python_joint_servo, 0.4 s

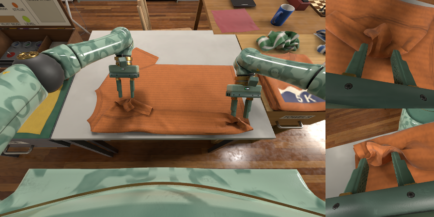R joints 76 44 -93 74 162 -142 89, 376 -311 799, -79 2 -62, 2 100 1, 40. L joints 80 15 -90 49 159 -143 92, 467 157 808, -70 1 -71, 2 100 0, 40. Torso joints 273. Base. Head 0 63. Camera 156 0 1288, 45 0 -89, 0 -100 0
right.servo_j([1.326, 0.765, -1.629, 1.297, 2.827, -2.475, 1.554])
right.gripper.move(0.040)
left.servo_j([1.394, 0.258, -1.563, 0.859, 2.783, -2.496, 1.613])
left.gripper.move(0.040)
torso.move(0.273)
base.move(0.000, 0.000, 0.000)
head.move(0.002, 1.099)

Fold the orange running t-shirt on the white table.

right.servo_j([1.442, 0.726, -1.785, 1.204, 2.862, -2.416, 1.428])
right.gripper.move(0.047)
left.servo_j([1.432, 0.169, -1.585, 0.637, 2.849, -2.597, 1.559])
left.gripper.move(0.047)
torso.move(0.272)
